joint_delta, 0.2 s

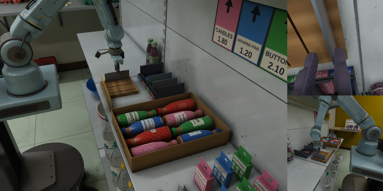R joints -10 43 7 118 -21 22 26, 488 120 90, 0 0 -100, 4 100 0, 24. Torso joints 434. Camera 232 -980 641, 29 79 -54, 94 -35 -1

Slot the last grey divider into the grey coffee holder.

R491530486500504462515500
